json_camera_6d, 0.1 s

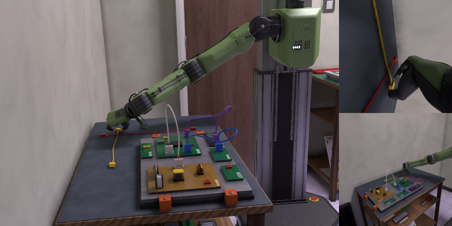R -219 65 1560, -7 41 91, -99 7 -11, 22, tips 15 21 125, 15 73 125, 6 43 74, -10 40 66. Base. Camera 1271, -5 -96 -27
{"arm": {"position": [-0.219, 0.065, 1.560], "rotation": [0.109, 0.908, -0.404, -0.992, 0.071, -0.108], "gripper": 0.022, "thumb": [0.015, 0.021, 0.125], "index": [0.015, 0.073, 0.125], "middle": [0.006, 0.043, 0.074], "ring": [-0.010, 0.040, 0.066]}, "base": [0.000, 0.000, 0.000]}

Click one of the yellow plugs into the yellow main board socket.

{"arm": {"position": [-0.218, 0.069, 1.565], "rotation": [0.110, 0.907, -0.406, -0.991, 0.071, -0.110], "gripper": 0.022, "thumb": [0.015, 0.021, 0.125], "index": [0.015, 0.073, 0.125], "middle": [0.006, 0.043, 0.074], "ring": [-0.010, 0.040, 0.066]}, "base": [0.000, 0.000, 0.000]}
